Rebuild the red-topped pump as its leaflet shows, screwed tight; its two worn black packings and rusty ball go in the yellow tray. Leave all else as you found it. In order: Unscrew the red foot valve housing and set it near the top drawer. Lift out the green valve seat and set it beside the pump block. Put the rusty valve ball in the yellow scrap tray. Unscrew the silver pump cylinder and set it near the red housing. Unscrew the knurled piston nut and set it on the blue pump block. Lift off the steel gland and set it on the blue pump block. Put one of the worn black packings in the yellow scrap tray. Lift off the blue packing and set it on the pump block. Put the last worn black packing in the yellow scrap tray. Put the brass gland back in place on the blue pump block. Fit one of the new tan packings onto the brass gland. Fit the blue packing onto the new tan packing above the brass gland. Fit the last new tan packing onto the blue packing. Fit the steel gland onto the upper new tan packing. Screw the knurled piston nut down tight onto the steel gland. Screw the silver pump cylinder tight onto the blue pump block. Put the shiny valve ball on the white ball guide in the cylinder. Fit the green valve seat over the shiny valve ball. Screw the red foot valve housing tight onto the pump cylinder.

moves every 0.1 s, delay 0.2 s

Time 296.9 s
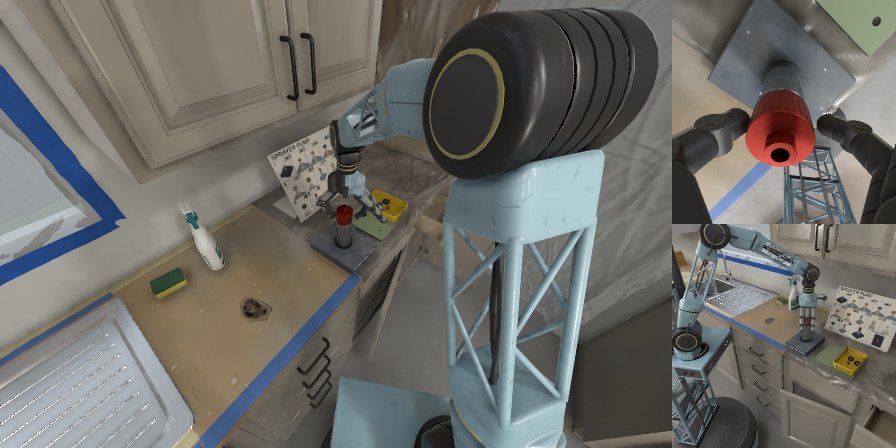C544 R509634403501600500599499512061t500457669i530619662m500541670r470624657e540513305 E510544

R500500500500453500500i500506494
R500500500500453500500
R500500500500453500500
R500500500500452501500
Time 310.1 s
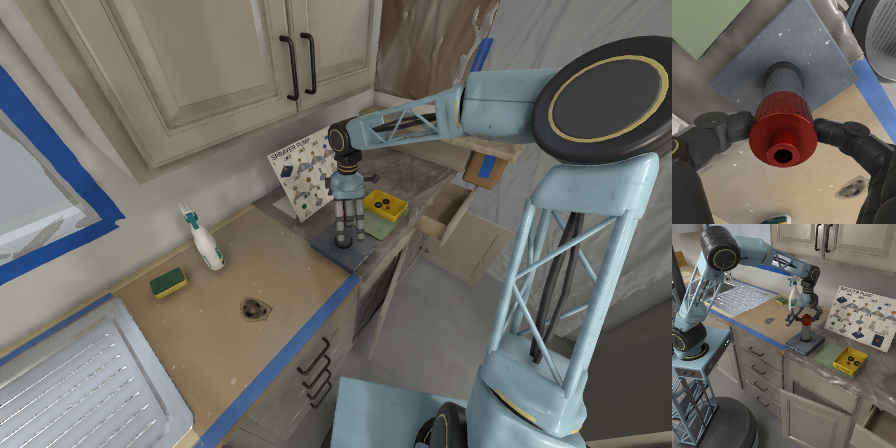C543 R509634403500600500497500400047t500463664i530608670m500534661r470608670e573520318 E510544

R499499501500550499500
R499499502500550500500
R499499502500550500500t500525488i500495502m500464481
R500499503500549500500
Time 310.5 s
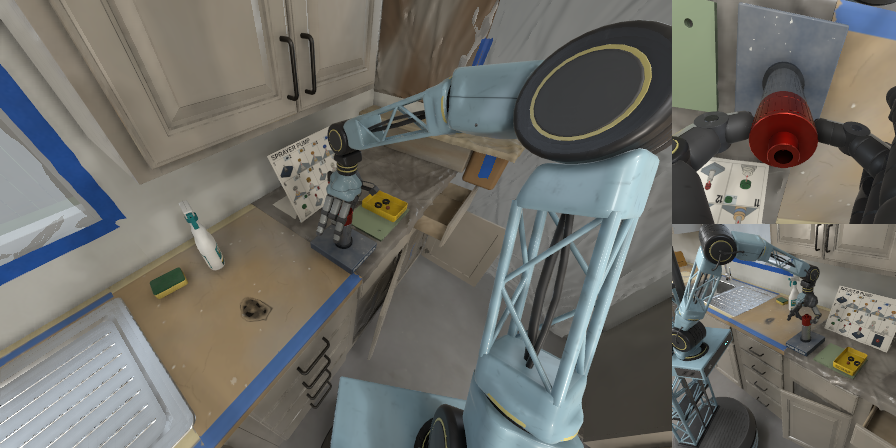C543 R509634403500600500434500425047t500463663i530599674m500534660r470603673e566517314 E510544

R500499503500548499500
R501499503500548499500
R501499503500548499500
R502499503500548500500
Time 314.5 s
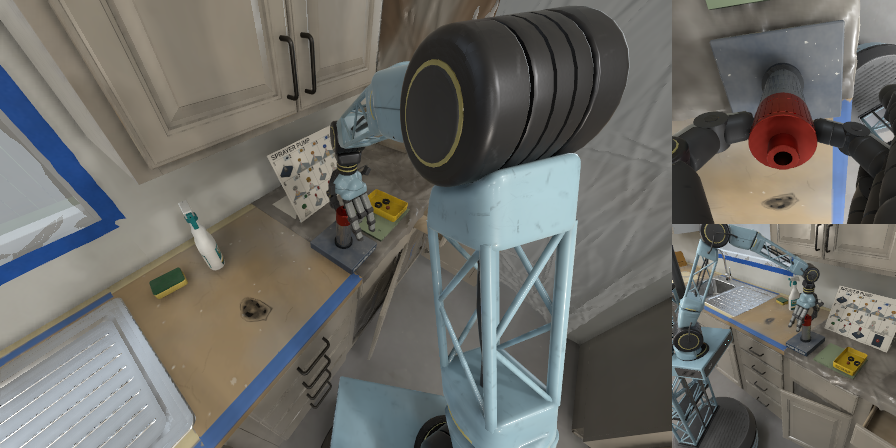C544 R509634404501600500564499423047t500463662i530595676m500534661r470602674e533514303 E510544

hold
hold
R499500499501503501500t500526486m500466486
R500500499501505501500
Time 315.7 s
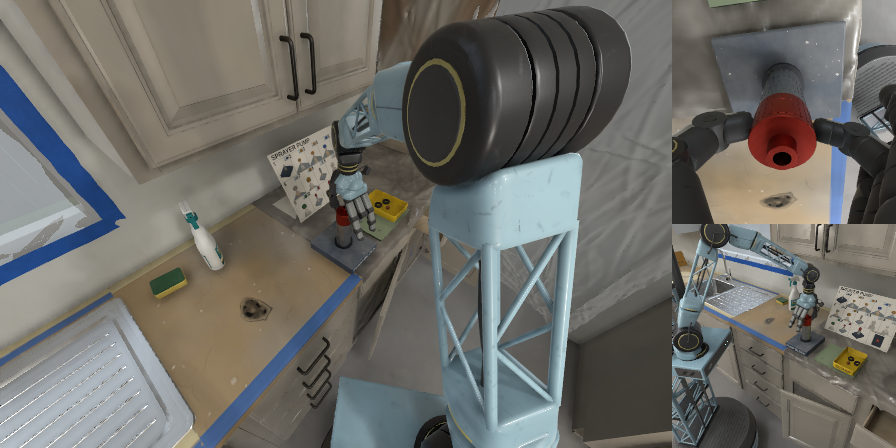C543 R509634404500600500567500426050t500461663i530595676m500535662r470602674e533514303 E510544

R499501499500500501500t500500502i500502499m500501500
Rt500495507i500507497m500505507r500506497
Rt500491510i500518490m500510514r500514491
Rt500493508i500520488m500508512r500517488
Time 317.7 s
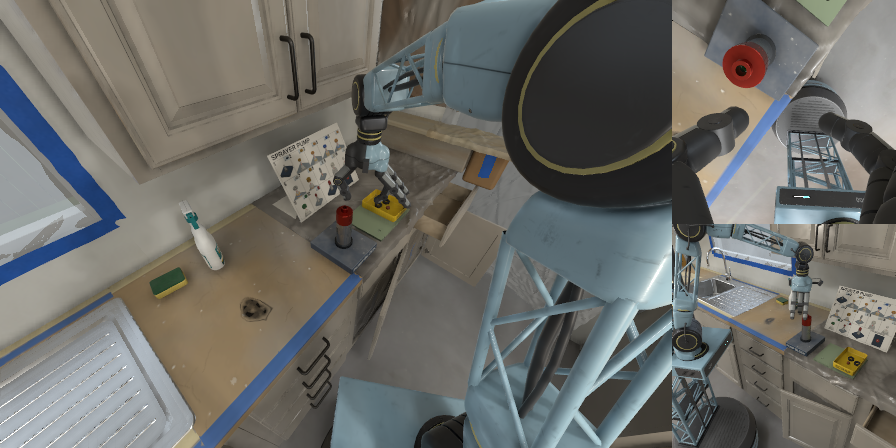C543 R521607394499600500599501487066t500455672i530624657m500544674r470625657e546505286 E510544

hold
hold
hold
hold
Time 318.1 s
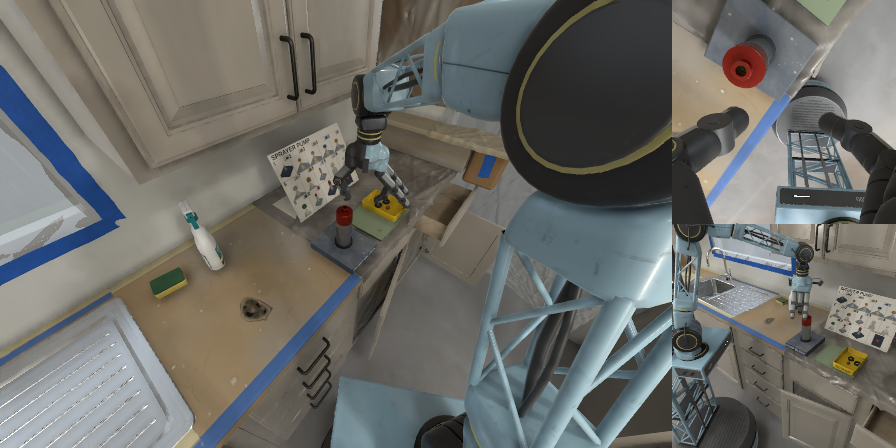C543 R521607394499600500599500487066t500455672i530624657m500544674r470625657e546505286 E510544

hold
hold
hold
hold
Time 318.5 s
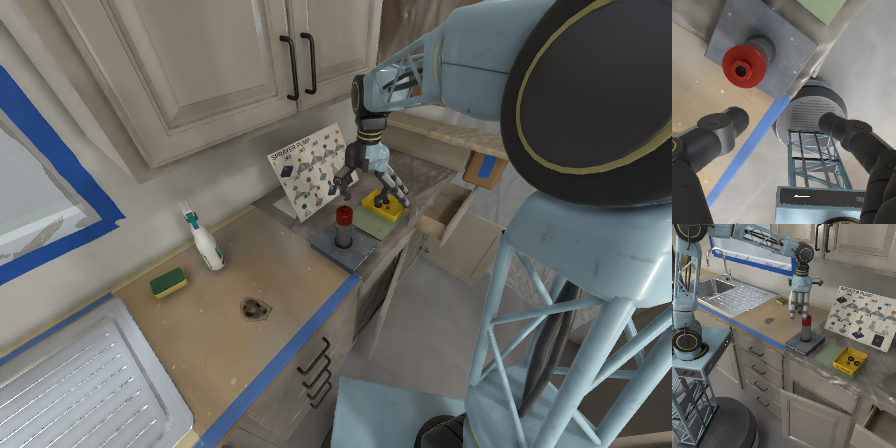C543 R521607394499600500599500487066t500455672i530624657m500544674r470625657e546505286 E510544

done
